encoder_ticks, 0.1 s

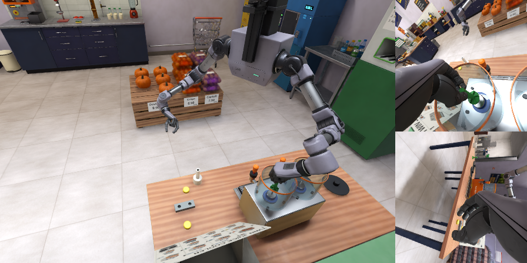R joints -6 38 85 99 -74 -156, 399 -341 133, 67 38 -64, -50 87 0, 36, tips 15 21 125, 23 72 125, 5 72 126, -11 40 66, -27 38 59. L joints 14 52 97 89 -95 -65, 443 432 329, -1 0 -100, -20 98 0, 5, tips 15 -37 124, 21 -58 125, 5 -55 125, -12 -43 56, -28 -40 51. Torso joints 569. Base. Camera 1088 511 1038, -58 -50 -64, -67 74 3
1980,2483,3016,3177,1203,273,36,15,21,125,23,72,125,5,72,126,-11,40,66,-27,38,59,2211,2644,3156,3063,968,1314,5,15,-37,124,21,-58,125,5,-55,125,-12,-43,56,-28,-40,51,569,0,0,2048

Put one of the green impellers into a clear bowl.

1980,2483,3016,3177,1203,273,36,15,21,125,23,73,126,5,72,126,-11,40,66,-27,38,59,2204,2646,3158,3065,978,1309,0,17,-53,118,20,-50,122,5,-46,120,-12,-43,56,-27,-40,51,569,0,0,2048
